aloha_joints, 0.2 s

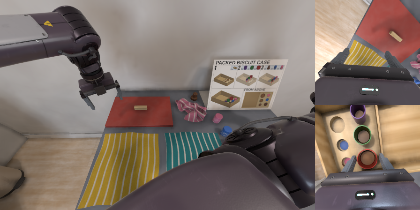R joints 22 136 -95 96 -45 39 -86, -42 -643 56, -26 17 -95, 57 82 0, 70. L joints 126 3 -114 76 -78 40 160, 512 -10 198, 0 0 -100, 0 -100 0, 110. Torso joints 626. Base. Head -30 48. Camera 121 -43 536, 58 -33 -75, -50 -87 0
[2.201, 0.045, -1.994, 1.328, -1.361, 0.700, 2.792, 1.00, 0.376, 2.366, -1.655, 1.674, -0.782, 0.683, -1.509, 0.64, 0.626, 0.000, 0.000, 0.000, -0.522, 0.839]

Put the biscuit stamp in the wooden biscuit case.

[2.200, 0.045, -1.994, 1.329, -1.360, 0.698, 2.793, 1.00, 0.399, 2.364, -1.654, 1.670, -0.810, 0.674, -1.522, 0.64, 0.627, 0.000, 0.000, 0.000, -0.520, 0.838]
